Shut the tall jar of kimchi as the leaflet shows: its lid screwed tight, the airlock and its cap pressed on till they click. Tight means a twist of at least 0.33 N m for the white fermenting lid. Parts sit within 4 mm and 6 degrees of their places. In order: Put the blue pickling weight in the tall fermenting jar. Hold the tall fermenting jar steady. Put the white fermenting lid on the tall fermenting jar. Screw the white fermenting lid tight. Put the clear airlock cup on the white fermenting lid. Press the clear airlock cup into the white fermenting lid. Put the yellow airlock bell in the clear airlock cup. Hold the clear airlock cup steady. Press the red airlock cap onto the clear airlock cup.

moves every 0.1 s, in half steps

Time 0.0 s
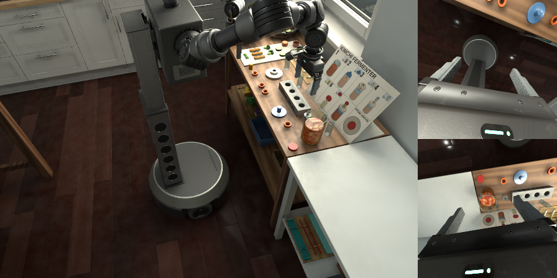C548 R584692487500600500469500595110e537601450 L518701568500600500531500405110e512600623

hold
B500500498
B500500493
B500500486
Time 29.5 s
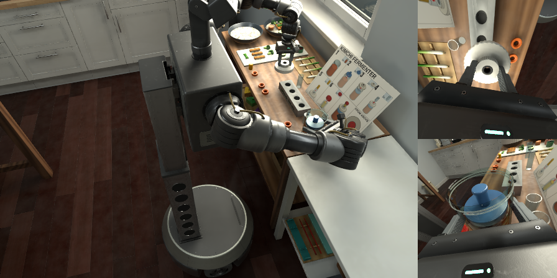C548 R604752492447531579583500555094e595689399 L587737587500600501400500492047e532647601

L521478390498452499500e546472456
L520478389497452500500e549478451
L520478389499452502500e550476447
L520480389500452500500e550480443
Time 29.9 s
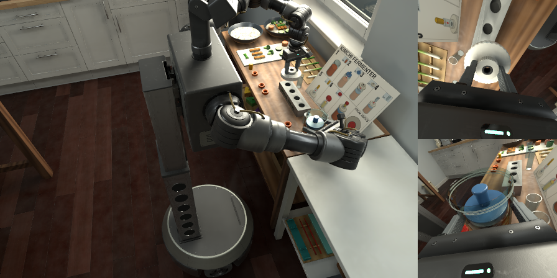C548 R604752492447531579583500555094e595689399 L591733564500600500408500460047e542642591

L521480387500452500500e548482439
L520478389498452499500e547478433
L520478392500452500500e545478429
L520478392500452500500e545486426
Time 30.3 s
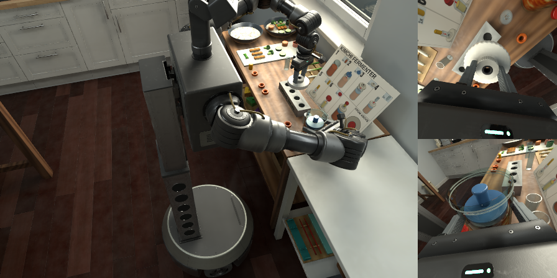C548 R604752492447531579583500555094e595689399 L596729542500600500427500432047e552637577

L520482389500452500500e541484421
L520480389498452499500e538480415
L520478389500452500500e536486411
L520478389499452502500e530480406
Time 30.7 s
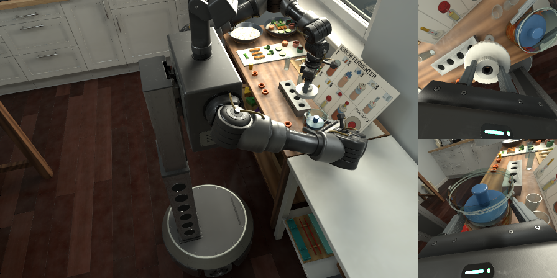C548 R604752492447531579583500555094e595689399 L600725519500600500454500411047e560634560

L521482390498452499500e528486402
L520488392498452499500e524496404
L518504395500454500500e524520407
L517518407500458500500e521532415
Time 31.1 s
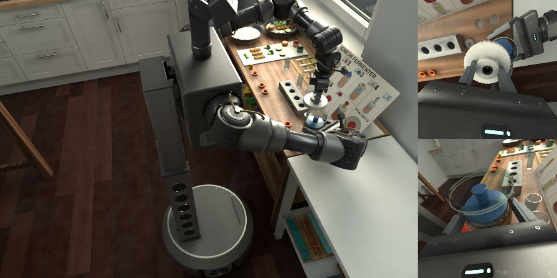C548 R604752492447531579583500555094e595689399 L604723497500600500486500401047e566634540

L510532441500466500500e515536444
L505536476498478499500
L501526498500488497500
hold
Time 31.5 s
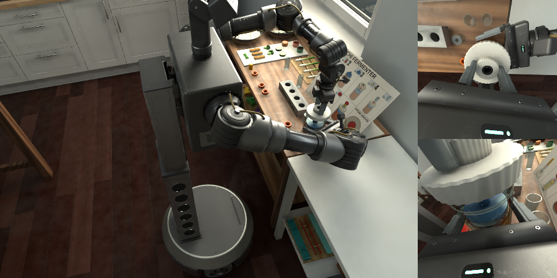C548 R604752492447531579583500555094e596689398 L606729489500600500504500400047e568640533

hold
hold
hold
L500504500
